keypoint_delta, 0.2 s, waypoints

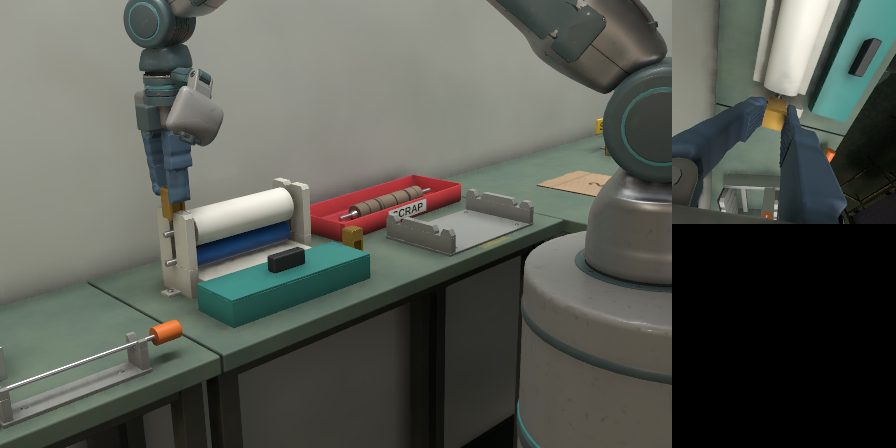R -242 297 1132, 0 100 0, 67 0 -74, 23. Base. Camera 454, -1 30 96, 100 3 0

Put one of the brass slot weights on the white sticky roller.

R500505500507499492492499509 B500500500
